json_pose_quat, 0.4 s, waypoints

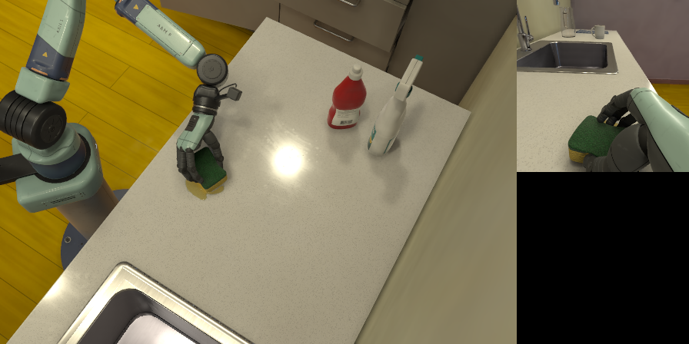R 392 -238 27, 10 -63 -77, -88 -42 23, 47, tips 17 14 124, 21 76 125, 4 78 125, -13 73 122, -28 74 109. Camera 357 -775 1100, 13 42 -90, 96 -29 0
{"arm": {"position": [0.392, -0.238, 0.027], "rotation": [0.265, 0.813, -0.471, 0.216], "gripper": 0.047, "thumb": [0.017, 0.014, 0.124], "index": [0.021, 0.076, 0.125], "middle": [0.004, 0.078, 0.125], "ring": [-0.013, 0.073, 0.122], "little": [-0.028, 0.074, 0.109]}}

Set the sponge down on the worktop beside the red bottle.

{"arm": {"position": [0.331, -0.265, 0.025], "rotation": [0.264, 0.813, -0.471, 0.216], "gripper": 0.032, "thumb": [0.015, 0.019, 0.124], "index": [0.022, 0.076, 0.125], "middle": [0.004, 0.076, 0.125], "ring": [-0.012, 0.072, 0.122]}}
